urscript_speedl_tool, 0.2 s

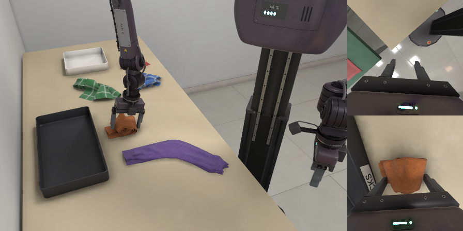R -199 775 976, -23 97 -10, 90 25 36, 100. L 390 622 566, 1 100 0, 39 0 92, 52. Base. Camera 803, 0 60 80, 100 0 0

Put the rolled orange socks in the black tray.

speedl(in_tool([-0.002, -0.006, -0.003, 0.20, 0.01, 0.00]), a=5) # right
rq_move(29) # right
speedl(in_tool([0.000, 0.000, 0.000, 0.00, 0.00, 0.00]), a=5) # left
rq_move(133) # left
set_base([0.000, 0.000, 0.00])
